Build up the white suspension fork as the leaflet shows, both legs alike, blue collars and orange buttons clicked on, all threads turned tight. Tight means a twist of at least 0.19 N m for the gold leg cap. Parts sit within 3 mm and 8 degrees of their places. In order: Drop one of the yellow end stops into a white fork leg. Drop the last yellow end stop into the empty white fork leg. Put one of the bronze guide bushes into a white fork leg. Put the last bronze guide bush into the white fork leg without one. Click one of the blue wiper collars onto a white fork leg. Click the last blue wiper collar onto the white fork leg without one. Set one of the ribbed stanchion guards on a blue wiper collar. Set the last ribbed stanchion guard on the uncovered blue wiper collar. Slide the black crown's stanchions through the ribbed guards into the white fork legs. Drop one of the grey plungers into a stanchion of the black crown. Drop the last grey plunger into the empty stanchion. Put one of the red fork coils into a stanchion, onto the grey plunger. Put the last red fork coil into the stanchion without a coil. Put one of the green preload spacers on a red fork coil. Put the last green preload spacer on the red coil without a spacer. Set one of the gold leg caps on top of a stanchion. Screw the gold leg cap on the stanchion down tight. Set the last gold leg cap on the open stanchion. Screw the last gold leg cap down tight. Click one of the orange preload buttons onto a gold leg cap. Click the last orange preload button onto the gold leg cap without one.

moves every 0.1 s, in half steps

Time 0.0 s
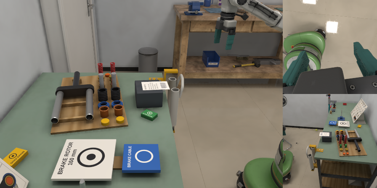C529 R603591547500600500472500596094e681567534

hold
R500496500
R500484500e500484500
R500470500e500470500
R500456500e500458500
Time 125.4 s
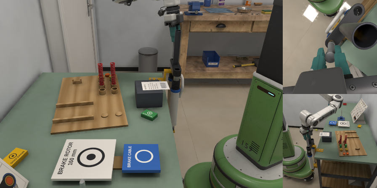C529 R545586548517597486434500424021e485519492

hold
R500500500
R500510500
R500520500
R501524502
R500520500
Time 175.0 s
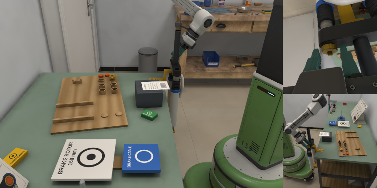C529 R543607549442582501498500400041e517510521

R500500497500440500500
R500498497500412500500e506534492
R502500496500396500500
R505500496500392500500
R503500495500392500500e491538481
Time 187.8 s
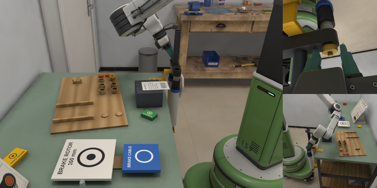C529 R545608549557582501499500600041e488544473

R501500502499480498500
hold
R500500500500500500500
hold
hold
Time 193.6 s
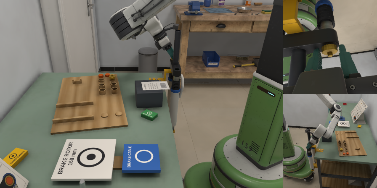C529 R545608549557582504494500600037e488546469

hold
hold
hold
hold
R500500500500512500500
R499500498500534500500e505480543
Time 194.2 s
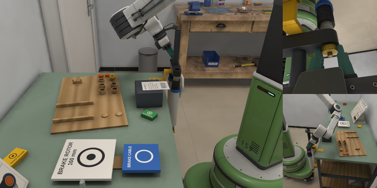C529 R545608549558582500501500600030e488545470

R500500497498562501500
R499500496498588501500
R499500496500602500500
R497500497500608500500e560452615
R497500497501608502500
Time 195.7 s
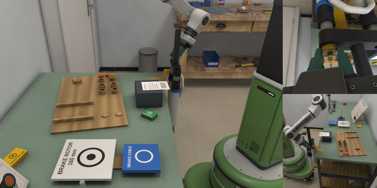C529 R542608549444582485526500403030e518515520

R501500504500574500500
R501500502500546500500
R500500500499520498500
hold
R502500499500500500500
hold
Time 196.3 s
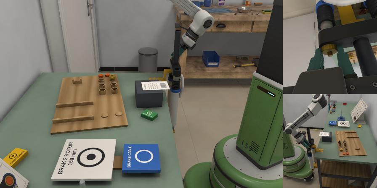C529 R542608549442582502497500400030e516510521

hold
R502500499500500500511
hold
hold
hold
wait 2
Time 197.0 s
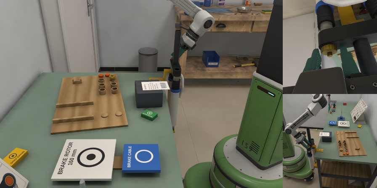C529 R543608549442582502497500400041e516510521

R498500501500488500500
R500500500500466500500
R500500497500438500500e507524496
R500500494500412500500
R502498496500396500500e506540489
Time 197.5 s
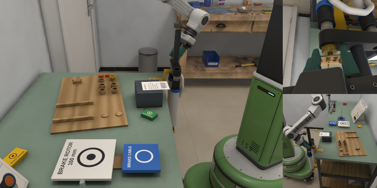C529 R543608549449582473548500412041e518516520

R503500495500392500500
R505500496500392500500e491536481
R505502496500392500500
R503500497500392500500
R504500499502392499500e453530458
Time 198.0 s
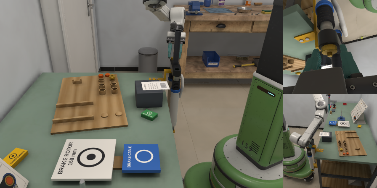C529 R544608548490582443599500484041e515526514

R503500500502392499500
R504500502500392500500
R506502500500392500500e429538418
R505500503500392500500
R504500505500392500500
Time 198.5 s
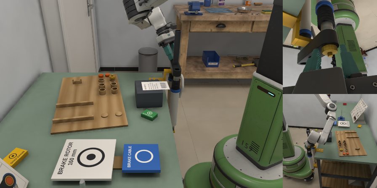C529 R545608549546582466559500581041e498536495

R503500503500392500500e441546380
R503498503500402500500
R503498503502424499500
R501498502500452497479
R500500500499480498500
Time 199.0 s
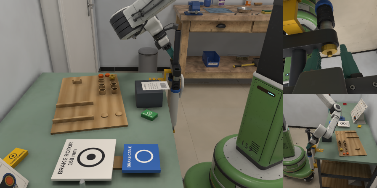C529 R545608549558582503495500600041e488546470

R500500500500496500500
hold
R500500500500500500500
hold
R500500500500512500500e499490517
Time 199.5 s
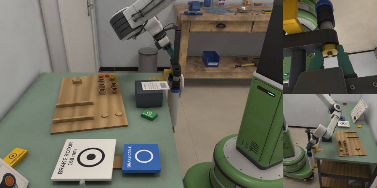C529 R545608549558582503495500600030e488546469

R500500497500534500500
R500502497500562500500
R499502496500588500500
R499502496501602502500e548452620
R499502496501608502500
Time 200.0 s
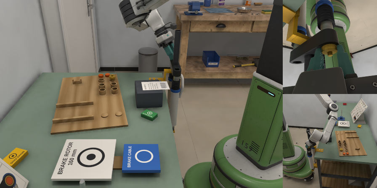C529 R545608548546582465561500579030e494538490

R497502497501610502500
R497502497501610502500
R496502498501610502500e568460576
R494502500501610502500
R494502500500610500500
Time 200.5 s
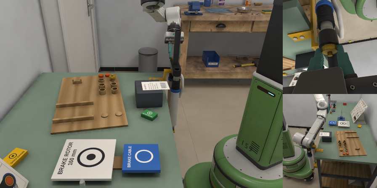C529 R544608548495582443600500491030e512527513

R496502501500610500500e537462537
R494502502500610500500
R495502504500610500500
R495502504502610499500e499460514
R497502505502610499500
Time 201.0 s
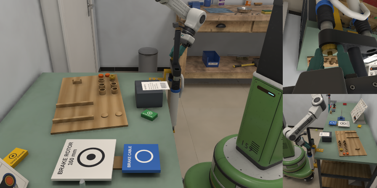C529 R543608549449582474545500410030e518518520

R498502504500598500500e492458509
R500502503500576500500
R501502502500548500500
R500502500500520500500
hold
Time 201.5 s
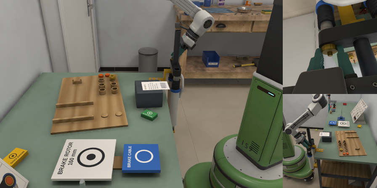C529 R543608549442582502497500400030e516510521

hold
R502502499500498500511
hold
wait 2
R500500500
hold
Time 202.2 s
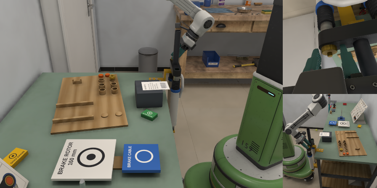C529 R543608549442582501497500400041e516511521

R500500500500488500500
R499500498500466500500e504510499
R500500497502438499500
R502500496500412500500
R502500496500398500500e506542489
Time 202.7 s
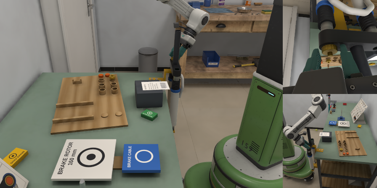C529 R543608549450582472548500412041e518516520

R503500495500392500500
R505500496500392500500e493534482
R505500496500392500500
R503500497500392500500
R504502499500392500500e458534457
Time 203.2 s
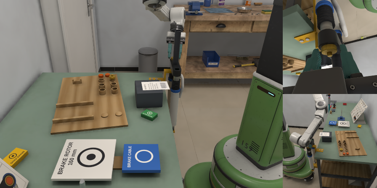C529 R544608548496582442600500493041e515526515

R504500499500392500500
R506500500500392500500e432530434
R504500502500392500500
R505500503500392500500
R504500502502390499500e430546389
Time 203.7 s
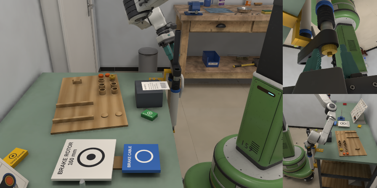C529 R545608549546582466559500581041e498536496

R503502503502390499500
R503500503500404500500
R504500502500424500500
R503500503499452498479
R500500500499478498500
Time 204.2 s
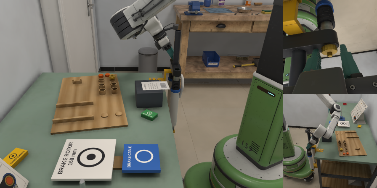C529 R545608549557582503495500600041e488546470

R500500500
R500500500
hold
hold
hold
hold
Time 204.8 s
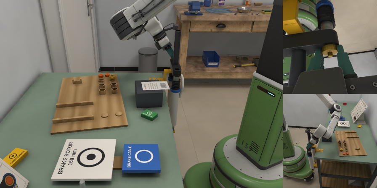C529 R545608549557582503494500600030e488546469

R500500500500512500500
R500500500500534500500e504480541
R500500497501562502500
R499500496501588502500
R499502496500604500500
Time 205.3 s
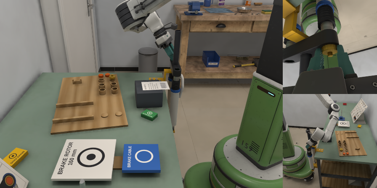C529 R545608549551582474545500589030e492541484

R499502496500608500500e561452616
R497500497501608502500
R496500498501610502500
R496500498500610500500e571462576
R496500498500610500500
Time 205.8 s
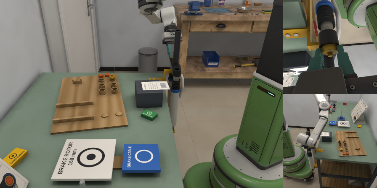C529 R544608548506582443599500511030e509529510

R494500500500610500500
R496500501500610500500e537464537
R496500501500610500500
R495500504500610500500e513460521
R495500504500608500500
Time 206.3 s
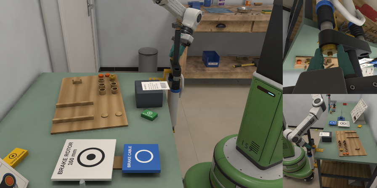C529 R543608548454582465561500421030e518520519

R497502505500608500500e496456514
R498502504500596500500
R500500503500574500500
R500500500500546500500
R500500500500520500500
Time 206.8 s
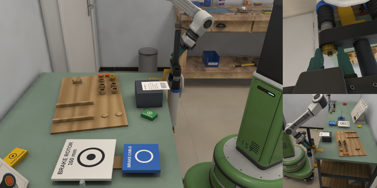C529 R543608549443582502498500400030e516511521

hold
hold
R500500500500500500511
hold
hold
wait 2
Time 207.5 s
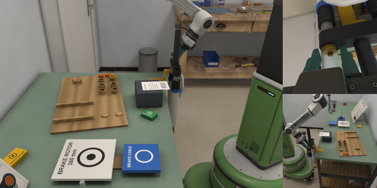C529 R543608549443582502497500400041e516511521

hold
R502502499500488500500e508502503
R500502497500466500500
R502502496499438498500
R502502496499412498500e509540492
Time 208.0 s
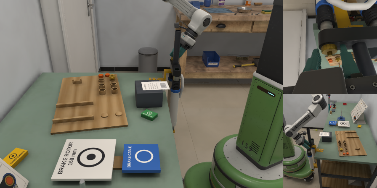C529 R543608549445582483529499404041e517514521

R505502496500396500500
R505500496503392500500
R503500495502390499500e490536482
R503500497500390500500
R504500499500392500500
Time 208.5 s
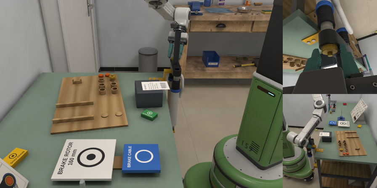C529 R543608548479582446593500464041e517524516

R504502499500392500500
R504502499500392500500e443530446
R506500500500392500500
R504500502500392500500
R504500502500392500500e426542400
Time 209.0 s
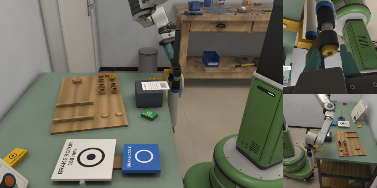C529 R545608548534582454580500560041e502534501

R504502502500392500500
R506502500500392500500e442548378
R505502503502402499500
R506502500502424499500e475532410
R504502502500452497479
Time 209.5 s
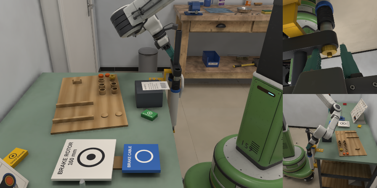C529 R545608549557582501499500600041e489544473

R503502500499478498500
hold
hold
hold
hold
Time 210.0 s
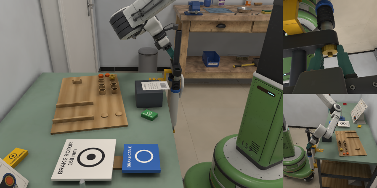C529 R545608549558582504493500600030e488545469

R502502499500514500500
R500502497501536502500
R500502497501562502500
R499502496500588500500e531460606
R499502496500606500500
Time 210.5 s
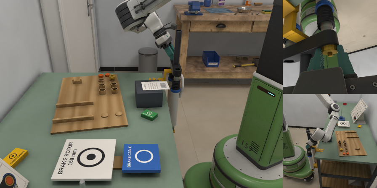C529 R545608549552581475543500590030e492541483

R498502494501612502500
R498502494501612502500
R496502495501612502500e573456593
R496502495500612500500
R495502497500612500500
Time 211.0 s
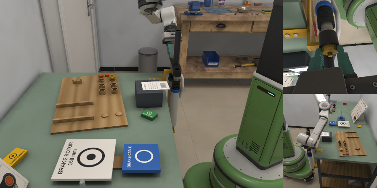C529 R544608548507582443599500511030e509529510

R493502498500612500500e552466548
R494502500500612500500
R494502500500612500500e525466529
R494502502500610500500
R494502502498610501500e506460519
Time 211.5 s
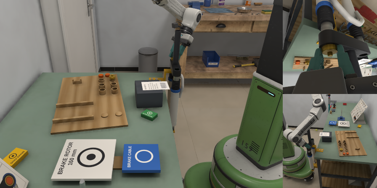C529 R543608548456582464563500422030e518520518

R495502504498612501500
R497502505498602501500e494456511
R497502505500580500500
R498502504500550500500
R497502503500524500500
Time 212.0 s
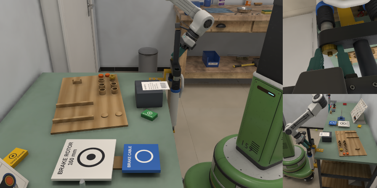C529 R543608549443582500500500400030e516511521

hold
hold
R498502501500502500511
hold
hold
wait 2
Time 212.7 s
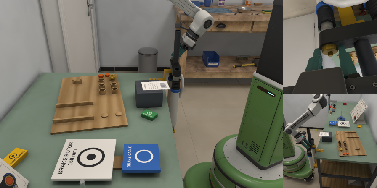C529 R543608549443582501498500400040e516511521

hold
hold
hold
R494474505
R483450514502496499500e482462500
R457456540506488495500e471462494
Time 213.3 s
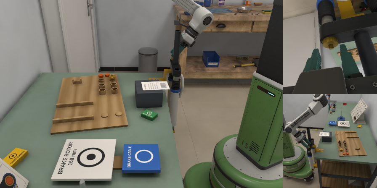C529 R541603551443582501498500400041e514507521

R436480558509482492500
R423496561509476489500
R422500554511474488500
R425502533514472485500
R433500511515470484500e446498462
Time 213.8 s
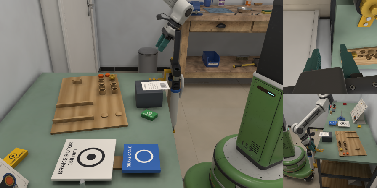C529 R522601564452588498521509403041e503506514

R440502489514470485500e444496456
R446500478514470485500e441496450
R450502469514470485500
R450502467514470485500
R451502465514470485500
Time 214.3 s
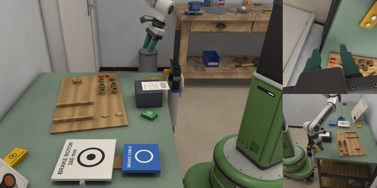C529 R508602558465594498548516414041e487506500

R453500467512470484500
R451500468512470484500e454502434
R451500468514470485500e457502432
R450500467514470485500e461506431
R450502467514470485500e464512425
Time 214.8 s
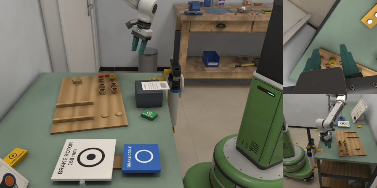C529 R494602549479598502572517433041e475507482

R450500469514470485500e468508427
R451500468512470484500
R451500468512470484500
R451500468514470485500
R450500469514470485500
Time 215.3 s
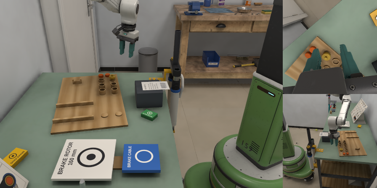C529 R481602541491599510590513458041e468510461

R450500469514468485500e489516430
R450500469514468485500e494516431
R451506471514470485500e499524435
R455532473512474487500e507538444
R461558476511478488500e514552458
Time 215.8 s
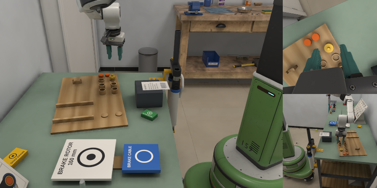C529 R469603534499598520599504484041e467517444

R476570484506486492500e517550483
R489564494503494497500
R500538500
R502514499
hold
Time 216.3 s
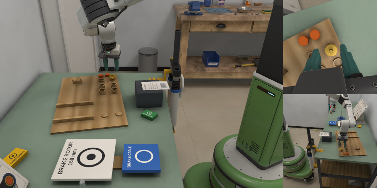C529 R465617531502597524600500492041e470526442

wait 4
R501498502
hold
hold
hold
R500518500
R500536500
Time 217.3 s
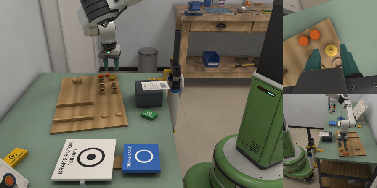C529 R465619531502597524600500492041e471526442

R502544499
R500540500
R500526500
hold
hold
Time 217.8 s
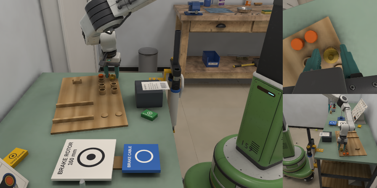C529 R465627531502597524600500492041e473532444

R502498499500498500479
hold
R500500500500500500500
hold
hold
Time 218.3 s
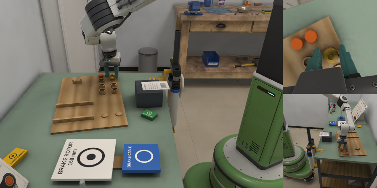C529 R465627531502597524600500493032e473532444

hold
hold
hold
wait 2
R500466500e488474495
R503430500e477452486
